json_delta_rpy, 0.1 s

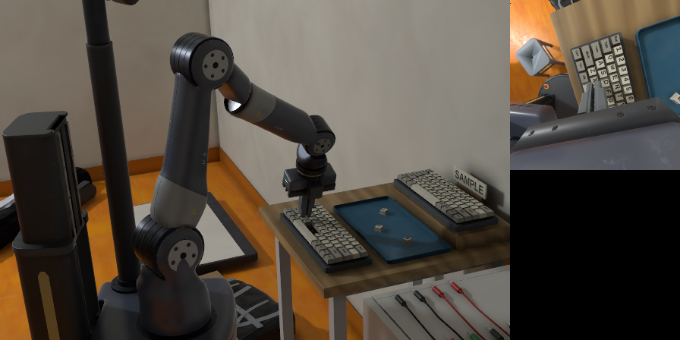R 338 290 54, -12 32 -94, 95 32 -1, 3. Camera 300 -1347 816, -4 93 -37, 100 2 -6

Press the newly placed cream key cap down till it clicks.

{"arm": {"position": {"x": 0.1, "y": 0.0, "z": -4.1}, "grip": 0.06}}
